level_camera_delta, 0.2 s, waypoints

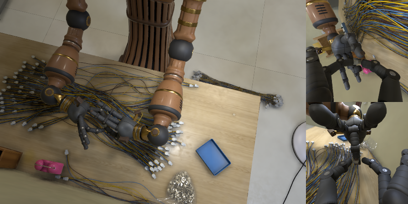R -188 917 201, 86 17 -47, -38 -38 -84, 24, tips 0 -22 145, 23 102 129, 0 19 147, -23 102 129. L -187 915 202, -90 36 24, 21 85 -49, 16, tips 0 19 129, 23 -99 133, 0 -15 131, -23 -96 135. Camera 1056, 1 95 31, 100 -1 0

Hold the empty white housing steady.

R500500500500500500495t500504500i500500500m500496500r500500500 L500500500500500500497t500499499i500500500m500502499r500497498
